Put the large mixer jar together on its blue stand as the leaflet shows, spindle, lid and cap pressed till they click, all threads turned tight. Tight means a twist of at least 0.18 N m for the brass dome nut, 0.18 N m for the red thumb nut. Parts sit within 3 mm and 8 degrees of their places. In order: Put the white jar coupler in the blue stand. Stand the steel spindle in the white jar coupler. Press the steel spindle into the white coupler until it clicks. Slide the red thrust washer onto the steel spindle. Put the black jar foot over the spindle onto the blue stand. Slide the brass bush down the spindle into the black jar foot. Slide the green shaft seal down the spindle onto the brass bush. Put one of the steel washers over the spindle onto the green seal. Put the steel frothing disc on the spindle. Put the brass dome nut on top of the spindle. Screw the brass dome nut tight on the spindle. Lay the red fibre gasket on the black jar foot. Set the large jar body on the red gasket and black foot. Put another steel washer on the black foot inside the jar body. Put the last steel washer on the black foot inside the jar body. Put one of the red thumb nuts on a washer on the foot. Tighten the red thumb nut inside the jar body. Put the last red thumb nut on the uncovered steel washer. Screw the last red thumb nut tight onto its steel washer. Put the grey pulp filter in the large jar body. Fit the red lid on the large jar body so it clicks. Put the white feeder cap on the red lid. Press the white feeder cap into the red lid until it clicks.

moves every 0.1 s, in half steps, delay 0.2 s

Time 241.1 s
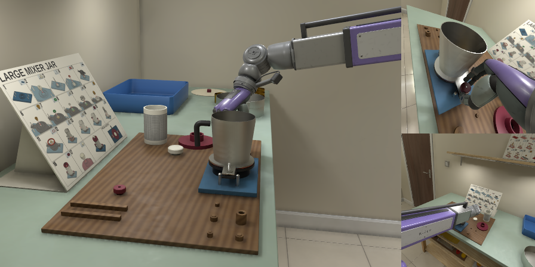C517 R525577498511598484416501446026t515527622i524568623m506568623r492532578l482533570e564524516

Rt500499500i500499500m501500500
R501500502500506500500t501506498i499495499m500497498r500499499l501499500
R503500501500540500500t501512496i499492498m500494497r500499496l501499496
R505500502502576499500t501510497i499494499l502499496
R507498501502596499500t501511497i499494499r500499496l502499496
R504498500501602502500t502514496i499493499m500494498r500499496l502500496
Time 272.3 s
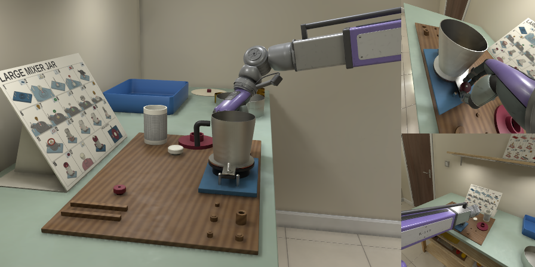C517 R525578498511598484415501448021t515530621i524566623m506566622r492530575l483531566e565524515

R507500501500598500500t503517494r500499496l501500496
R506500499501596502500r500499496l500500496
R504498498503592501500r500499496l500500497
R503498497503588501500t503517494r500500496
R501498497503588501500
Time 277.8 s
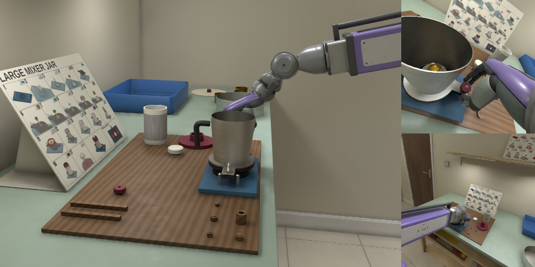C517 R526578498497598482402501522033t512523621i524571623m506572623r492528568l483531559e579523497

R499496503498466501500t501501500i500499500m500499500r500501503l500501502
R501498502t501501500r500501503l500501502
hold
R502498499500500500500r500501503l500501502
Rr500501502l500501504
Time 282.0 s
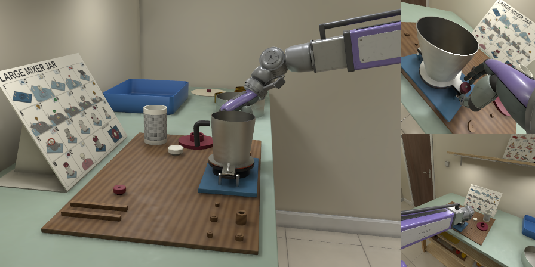C517 R525578498503598481401500485036t514522621i524573623m506573623r492530574l482531565e574524507

Rl500501502
Rr500501502l500501504
Rm500499500
Rt500504501i500497500m500495500
R503500501500502500500i500496500
Rt500504500i500496500m500495500
Rt500505500i500496500m500495500
Rt500505500i500496500m500495500
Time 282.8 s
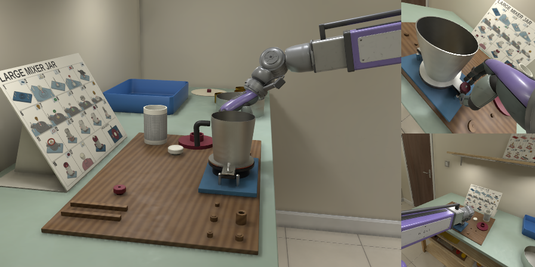C517 R525578498503598481401501486030t515525622i524571623m506569623r492531578l482532570e574524507

Ri500496500m500495500
Rt500502499i500499500m500498499
R503498501500502500500t501512496i499495499m500494497r500499497l501499499
R503498501500518500500t503521491i499490497m500489495r500499496l501499496
R502498499500540500500t503525490i498487497m500487495r500499496
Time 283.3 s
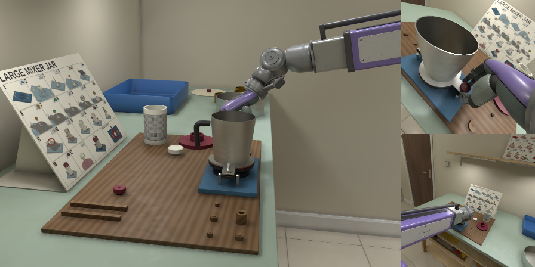C517 R525578498503598481401501486023t515528623i524567623m506565624r492531578l482532570e574524507

R502498499500554500500r500499496l502499496
R502498499500560500500t505523491m499487495r500499496l502500496
R502498499500562500500t508523491r500499496l501500496
R501498497500562500500t510523491r500499496l501499496
R501498497500560500500t513523491r500499496l500499496
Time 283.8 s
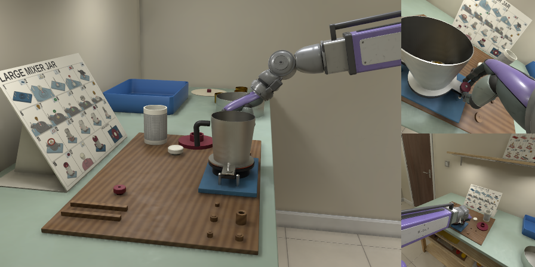C517 R526578498498598481401501517018t510531621i524565623m507564623r492530574l483531565e579524499

R502498499500556500500i498489497r500499496
R502498499502538499500t515524490m500487494r500499496l500500498
Ri498488496m500489495r500499496l500501498
hold
hold
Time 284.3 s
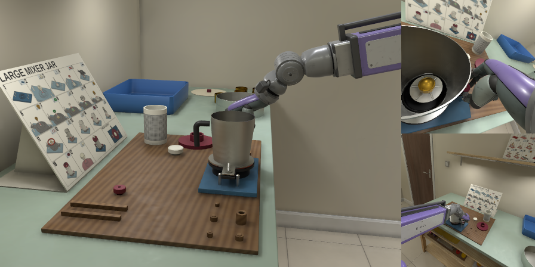C517 R526578498488598485425501566016t509532621i524565623m506562622r492528568l483530559e579523487

R497500499500498500500t513520492i498489497m499491496r500500498
R497500499498496501500t506508498i499495499m500496499r500500499
R499500498498496501500t500499500i500501500m501500500r500500501
R499500498500494500500m501501500r500500501
R499500498500470500500i500501500
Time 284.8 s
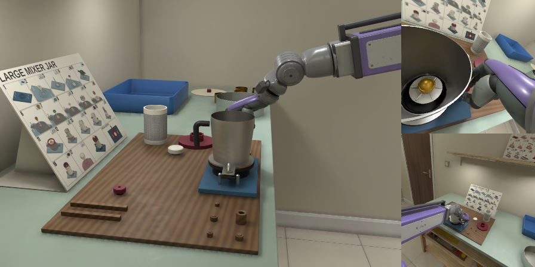C517 R526578498488598485425501566017t510531621i524566622m506562622r492528565l483531557e579523487

R498500501499442498500t501500500i500501500m500501500
R499500503500426500500t501498500i500502500m500502500
R498500501498420501500t502493500i500506500m500507500r500501502l500500502
R499498503498422501500t504492500i500507500m500509499r500500503l500499506
R499496503498428501500t504494501m500508500r499502506l499500507
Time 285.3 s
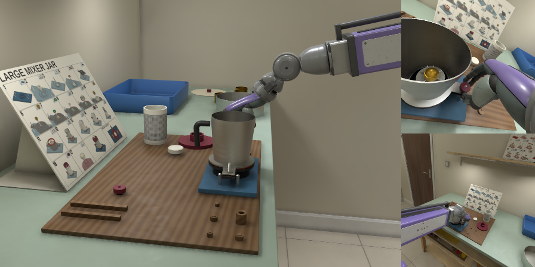C517 R525578498495598482406501534023t509529621i524568623m506565623r492528566l483531557e579523495

R499496503498456501500t503498500i500501500m500503500r499502506l499501509
R501498502498484501500t502500501m500500501r500501504l499501507
Ri499498500r500501503l500501506
Rm500499500r500501503
hold
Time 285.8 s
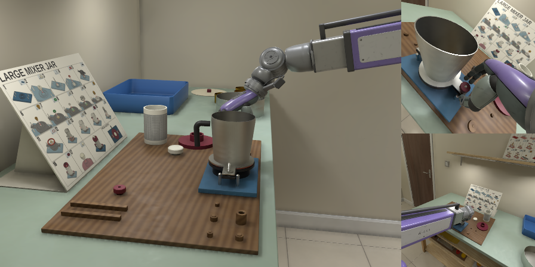C517 R525578498503598482401501486037t514522621i524574623m506574622r491530574l482531565e574524507

Rr500501502l500501502
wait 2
R500480500
R496458502502500499500t500498499i500502500m500502500
R477440502506500499500i500503500m500503500
R448434501510500502500t500498500
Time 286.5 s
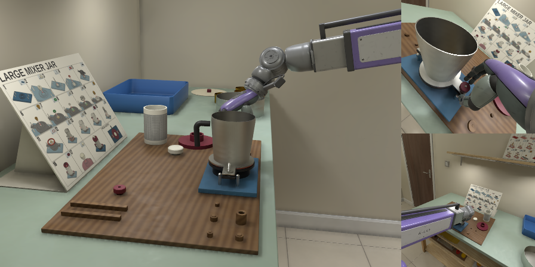C517 R525577498503598481401501485035t515522622i523573623m506573623r492532578l482532570e574523507

R418462503515498504500
R395496505521498504500
R387516502523500503500
R388518499524500505500
R390520488525498507500
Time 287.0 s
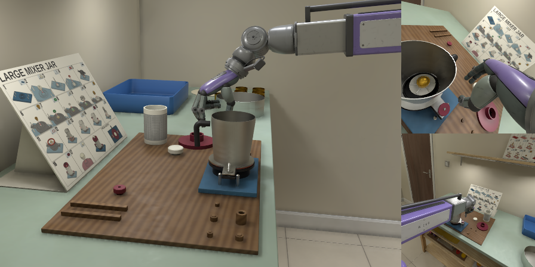C517 R512566499502600491401501485041t514520622i523576623m506576623r492532578l482532570e558513504

R394522473527498508500
R401524450529498507500
R414526429529498507500
R433526412527498508500
R447524399525498507500
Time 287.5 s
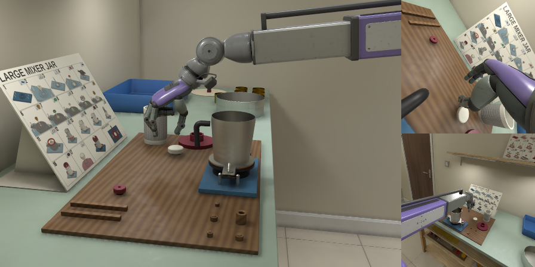C517 R478572494499599517401502484041t514520622i523576623m506576623r492532578l482532570e531518491

R459520392525498507500
R468520387525498507500
R473522389522498506500
R475522399519498504500
R481524427515498504500
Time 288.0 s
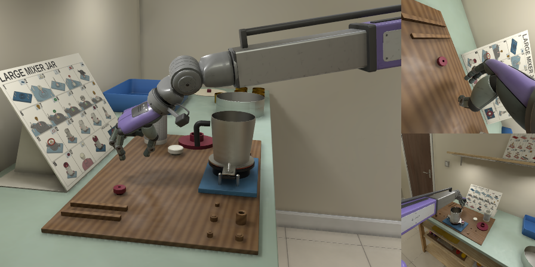C517 R464578471494592538402501482041t514520622i523576623m506576623r492532578l482532570e518526458

R489524457508498503500
R496514482
R500502496
hold
R503498501500500500500
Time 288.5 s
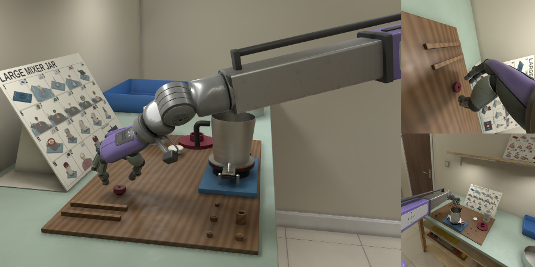C517 R459584451491586551402500481041t514520622i523576623m506576623r492532578l482532570e514534439

hold
hold
R502496504
hold
hold
hold
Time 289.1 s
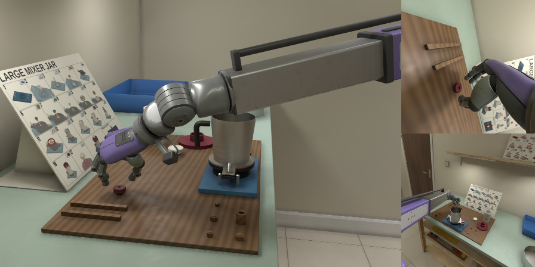C517 R459585451491586551402500481041t514520622i523576623m506576623r492532578l482532570e514534439

hold
hold
R503496503
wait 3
R503508503
R504520505t501503500m500499500
R502526505t501506500i500496500m500496500
R502524504
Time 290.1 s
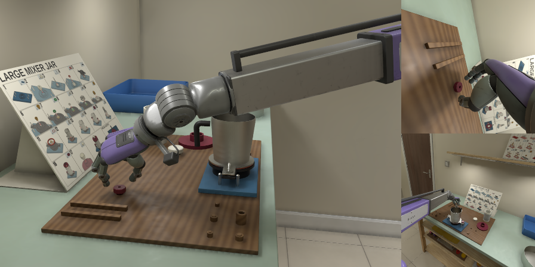C517 R459586451491586551402500481041t514520622i523576623m506576623r492532578l482532570e514535439

Rt500505500m500496500
R503500501t500504500i500497500m500496500
Rt500504500m500496500
Rt500504500i500498500m500496500
Rt500504500i500498500m500496500
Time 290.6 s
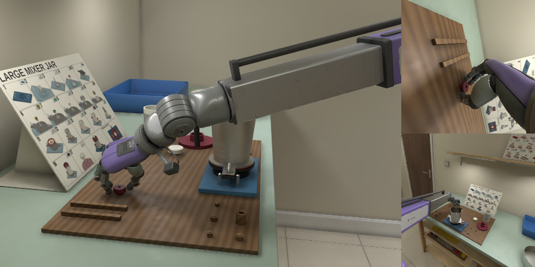C517 R459590451491586551402500481028t515527622i523571623m506570623r492532578l482532570e514539440

Rt500504500i500498500m500496500
Rt500499500i500497500m500501500
Rt500503499i500501500m500499500
Rt500509497i500499500m500496499r500499497l501500499
Rt501515495i500496499m500493498r500499496l502499496
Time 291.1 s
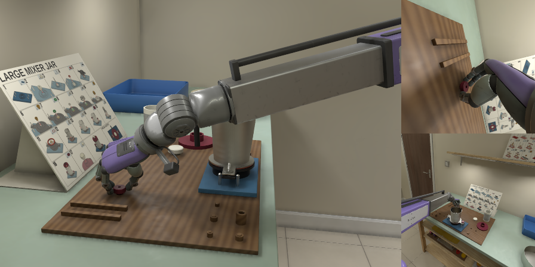C517 R459590451491586551402500481024t515529623i523569623m506567623r492532578l482532570e514539439

R503496503t501515495i499493499m500492497r500499496
R510482502m499491497r500499496l502499496
R521466504500498500500i499493499r500499496l501499496
R549454507500494500500r500499496l501499496
R577452510500490500500m500492497r500499496l501499496
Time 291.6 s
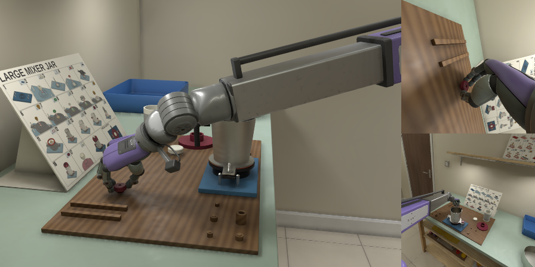C517 R460588451490586551402500481020t515532621i523569623m506566623r492530574l483531566e515538440

R596454510500488500500t502513496i499490498m501496499r500499496l501500496
R603460511500488500500i499489498m501499500r500499496
R606464512500488500500r500499496l500500498
R606466512499488498500t503512496i498489498r500499496l500500498
R608468511499488498500
